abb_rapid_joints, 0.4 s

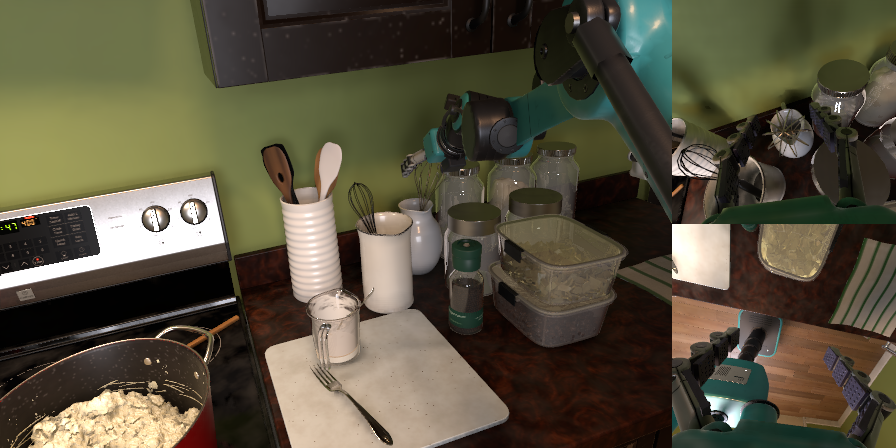R joints 1 5 105 0 90 -1, 479 -187 342, 0 0 -100, 0 -100 0, 116. L joints -18 57 112 -19 36 20, 913 -52 258, 83 -7 -55, -11 -99 -5, 75. Torso joints 300. Camera 49 390 554, 89 -24 -39, -30 -95 -9
T_ROB_R: MoveAbsJ [1.0,4.7,105.0,0.0,89.9,-1.0], vmax, fine, tool0;
T_ROB_R: g_MoveTo 116.0;
T_ROB_L: MoveAbsJ [-17.6,57.0,112.0,-18.9,35.5,19.7], vmax, fine, tool0;
T_ROB_L: g_MoveTo 74.8;
Set_torso [299.9];

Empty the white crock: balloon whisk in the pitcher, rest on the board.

T_ROB_L: MoveAbsJ [-17.7,56.0,112.4,-19.1,35.6,19.9], vmax, fine, tool0;
T_ROB_L: g_MoveTo 88.3;
